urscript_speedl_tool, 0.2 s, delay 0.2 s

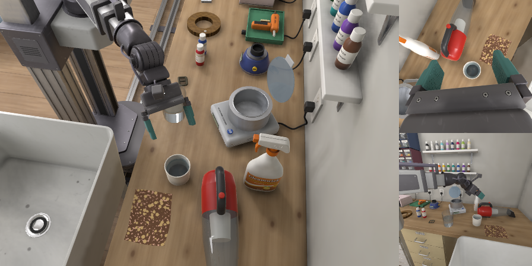R -66 674 448, 32 63 -71, -91 0 -41, 94. Camera 944, 0 84 54, 100 0 0

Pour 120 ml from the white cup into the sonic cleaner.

speedl(in_tool([-0.078, 0.000, 0.062, 0.00, -0.02, 0.00]), a=5)
rq_move(0)
